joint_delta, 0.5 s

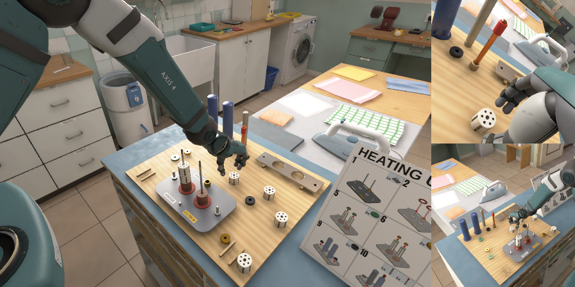R joints 4 37 114 -8 7, 613 -23 84, 1 7 -100, 98 -17 0, 41, tips 15 19 125, 24 75 125, 7 75 125. Torso joints 709. Base. Camera 204 -392 592, 55 58 -60, 72 -69 -2

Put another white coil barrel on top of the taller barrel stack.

R501519482499499501t500500500i500500501m500501501
